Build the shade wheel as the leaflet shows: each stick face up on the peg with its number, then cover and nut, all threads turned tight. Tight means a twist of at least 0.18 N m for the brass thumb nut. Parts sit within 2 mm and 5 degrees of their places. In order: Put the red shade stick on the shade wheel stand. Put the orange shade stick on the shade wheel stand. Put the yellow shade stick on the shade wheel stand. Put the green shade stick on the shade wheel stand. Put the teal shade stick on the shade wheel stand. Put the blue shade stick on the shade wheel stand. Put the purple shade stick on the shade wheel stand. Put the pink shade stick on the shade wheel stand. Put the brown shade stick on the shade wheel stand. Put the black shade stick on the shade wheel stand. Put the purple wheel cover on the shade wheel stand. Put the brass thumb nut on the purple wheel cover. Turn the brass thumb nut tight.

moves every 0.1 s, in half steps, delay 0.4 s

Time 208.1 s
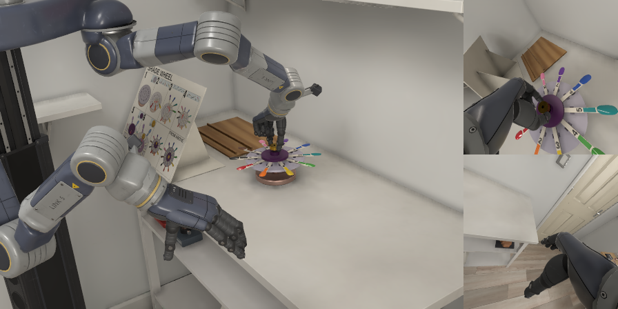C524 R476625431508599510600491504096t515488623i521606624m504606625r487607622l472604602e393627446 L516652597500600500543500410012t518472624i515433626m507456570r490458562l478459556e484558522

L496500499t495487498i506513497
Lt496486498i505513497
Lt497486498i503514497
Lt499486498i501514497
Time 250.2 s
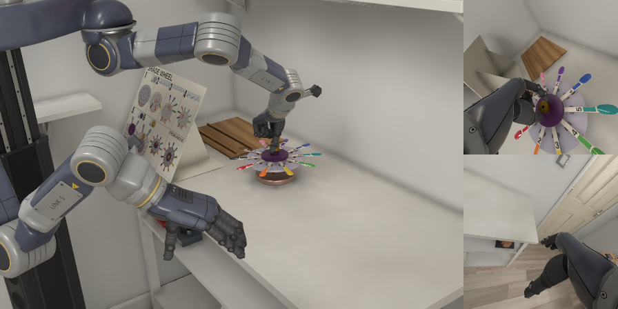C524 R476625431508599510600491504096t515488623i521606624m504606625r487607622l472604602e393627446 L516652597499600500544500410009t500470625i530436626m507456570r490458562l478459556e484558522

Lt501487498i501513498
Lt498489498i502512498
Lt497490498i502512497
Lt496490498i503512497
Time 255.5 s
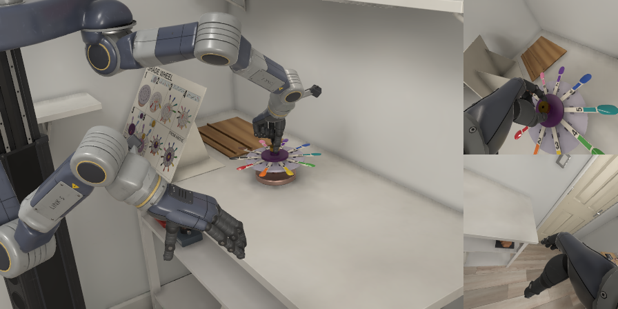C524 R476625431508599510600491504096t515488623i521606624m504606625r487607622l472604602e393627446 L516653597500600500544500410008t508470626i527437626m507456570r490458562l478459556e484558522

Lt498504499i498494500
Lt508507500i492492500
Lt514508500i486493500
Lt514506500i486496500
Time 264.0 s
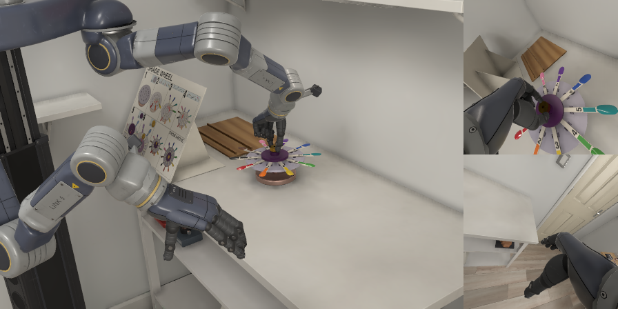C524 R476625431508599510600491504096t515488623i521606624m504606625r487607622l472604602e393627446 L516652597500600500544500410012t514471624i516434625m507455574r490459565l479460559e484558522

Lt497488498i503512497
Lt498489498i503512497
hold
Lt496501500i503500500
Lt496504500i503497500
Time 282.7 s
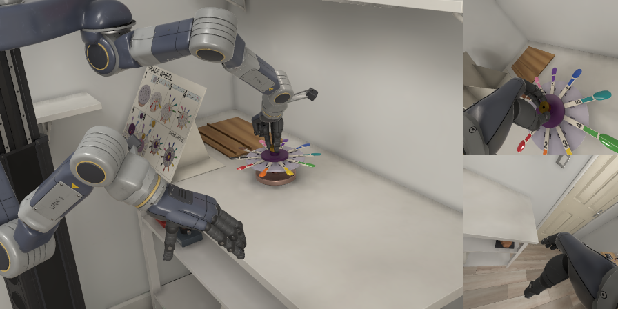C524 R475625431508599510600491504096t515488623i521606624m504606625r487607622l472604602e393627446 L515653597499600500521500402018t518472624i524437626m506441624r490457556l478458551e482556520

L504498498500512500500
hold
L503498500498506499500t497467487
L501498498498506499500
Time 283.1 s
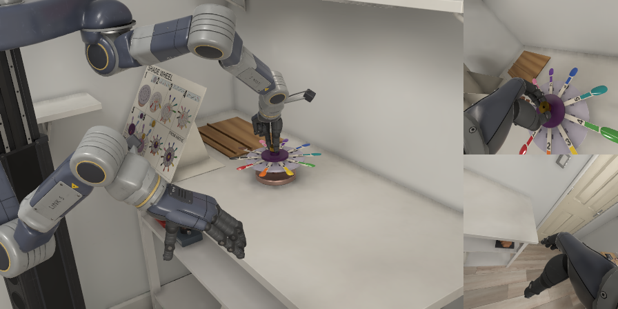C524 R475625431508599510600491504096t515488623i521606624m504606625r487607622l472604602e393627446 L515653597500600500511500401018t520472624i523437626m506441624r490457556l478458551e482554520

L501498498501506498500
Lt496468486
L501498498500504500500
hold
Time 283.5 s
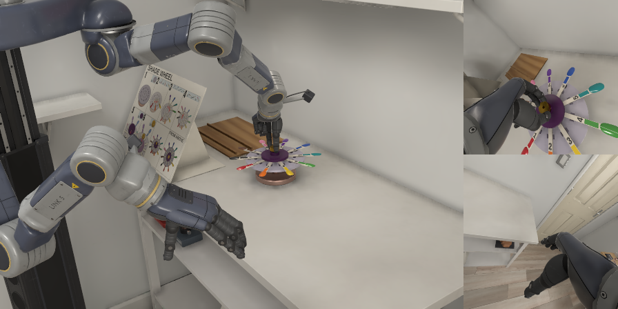C524 R476625431508599510600491505096t515488623i521606624m504606625r487607622l472604602e393627446 L516653597500600500506500400018t519472624i523437626m506440625r490457556l478458551e482553520

hold
Lt497483495i499511496m500507497
Lt500500501i500501500m500501500
Lt500502500i500498500m500499500
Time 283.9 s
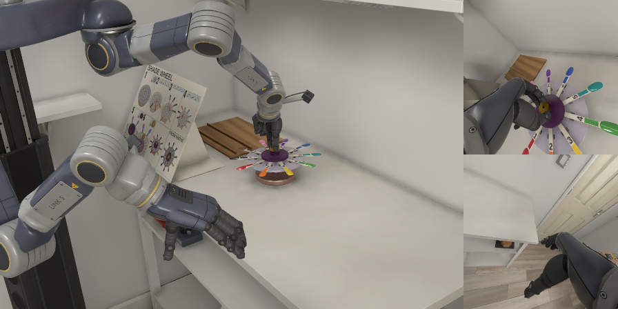C524 R476625431508599510600491504096t515488623i521606624m504606625r487607622l472604602e393627446 L516653597499600500504500400019t519472624i524437626m506440625r490457556l478458551e482553520

Lt500502500i499497500m500497500
Lt500503499i499497499m500496499
Lt499507500i500492500m500491500r500501502l500501501
Lt497507500i500491500m500487500r500503503l501502505
Lt497504500r500502506l500501504
Lt497501500i500497499m500496500r500501504l501502504
Ll501501504
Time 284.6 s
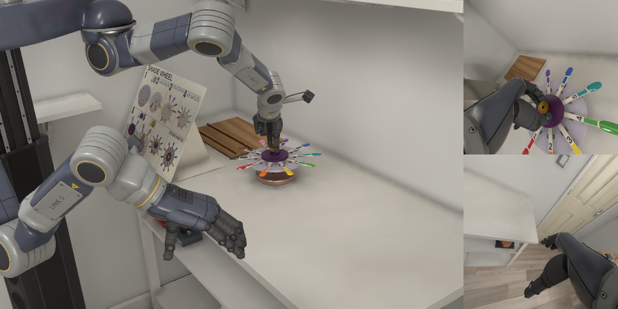C524 R476625431508599510600491504096t515488623i521606624m504606625r487607622l472604602e393627446 L516653597500600500503500400026t519476624i523433626m506435625r490457556l478458551e482552520

Lr500499504l501501504
Lt499500500l500499503
Li500501500r500500502l500500502
Lr500500502
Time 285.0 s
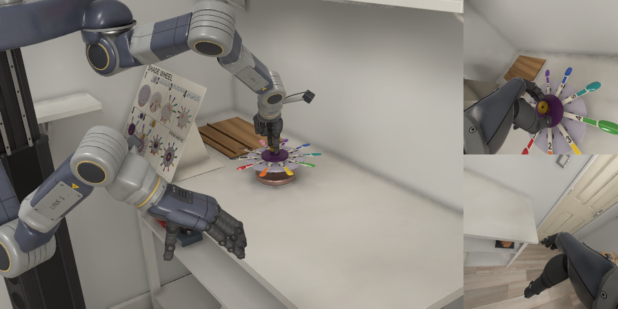C524 R476625431508599510600491504096t515488623i521606624m504606625r487607622l472604602e393627446 L516653597500600500503500400041t517481624i523425626m506424625r490460561l478460555e482552520

hold
L497488500t500509500i500491500m500491500r500501501
L497470500t500518500i500482500m500482500
L497452495t500519500i500481500m500482500
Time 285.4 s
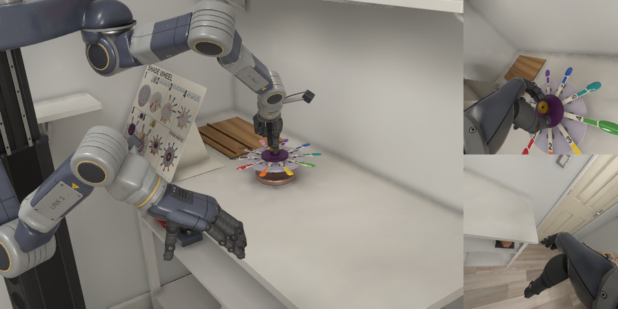C524 R476625431508599510600491504096t515488623i521606624m504606625r487607622l472604602e393627446 L516653597500600500503500400040t515481624i523426625m506425625r490459565l478461560e482552520

L497438482
L495442459500498500500t500505500
L493458431500494500500
L492468414500488500500
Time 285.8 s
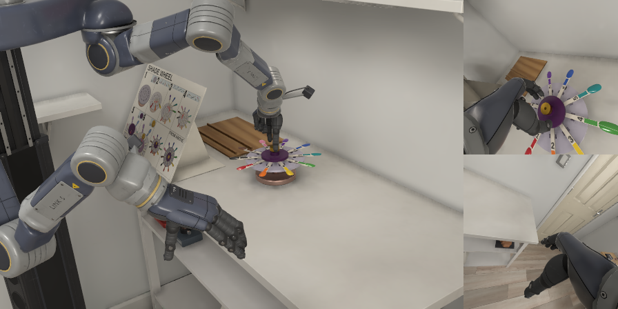C524 R476625431508599510600491504096t515488623i521606624m504606625r487607622l472604602e393627446 L516648597500600500504500400064t515492624i523413625m506413625r490460566l479461560e481550520

L491464411500482500500
L495462414500476500500
L496466412500470500500
L497470421499472502500
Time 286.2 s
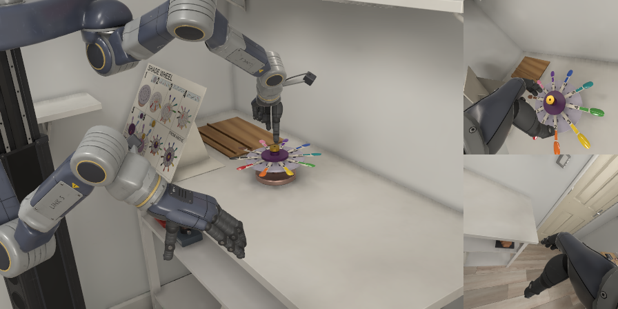C524 R476625431508599510600491504096t515488623i521606624m504606625r487607622l472604602e393627446 L515637585500600500507500400080t515501624i523406625m506406625r490460566l479461560e473543513

L495470435497478500500
L493474452498484499500
L493484468500488500500
L496494480499492502500
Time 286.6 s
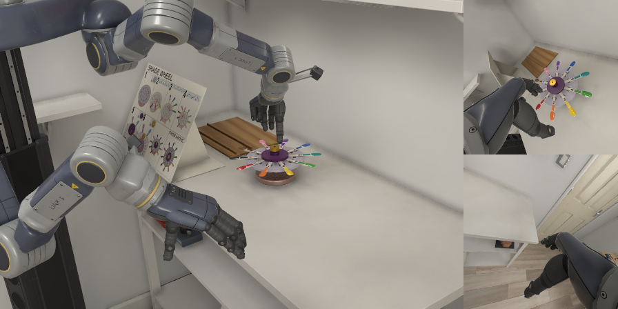C524 R476625431508599510600491504096t515488623i521606624m504606625r487607622l472604602e393627446 L514630566500600501526501403080t515501624i523406625m506406625r490460566l479461560e462542504

hold
L497500500
hold
hold
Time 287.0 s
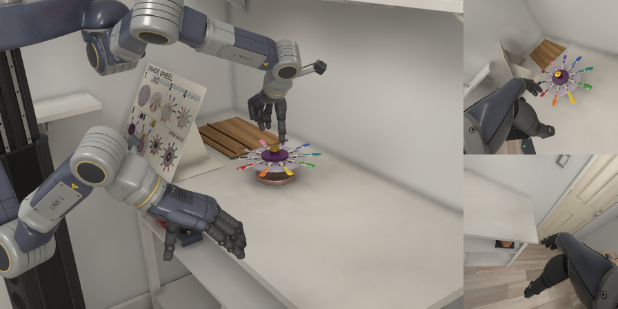C524 R475625431508599510600491504096t515488623i521606624m504606625r487607622l472604602e393627446 L513625556500600500537500407080t515501624i523406625m506406625r490460566l479461560e457541501

hold
hold
hold
hold
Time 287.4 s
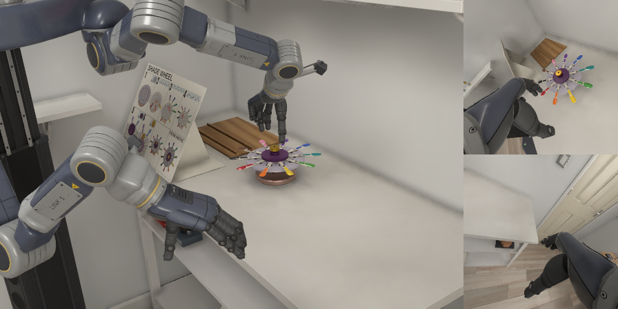C524 R476625431508599510600491504096t515488623i521606624m504606625r487607622l472604602e393627446 L513625555500600500538500407080t515501624i523406625m506406625r490460566l479461560e457541501

hold
hold
hold
hold
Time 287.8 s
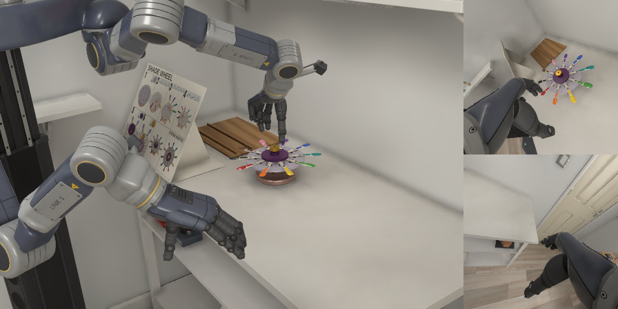C524 R476625431508599510600491504096t515488623i521606624m504606625r487607622l472604602e393627446 L513625555500600500538500407080t515501624i523406625m506406625r490460566l479461560e457541501

hold
hold
hold
hold
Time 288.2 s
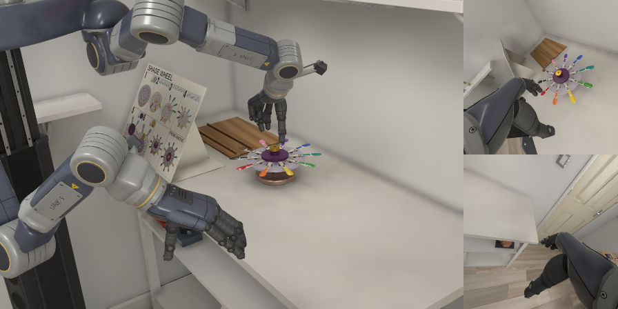C524 R476625431508599510600491504096t515488623i521606624m504606625r487607622l472604602e393627446 L513625555500600500538500407080t515501624i523406625m506406625r490460566l479461560e457541501

done
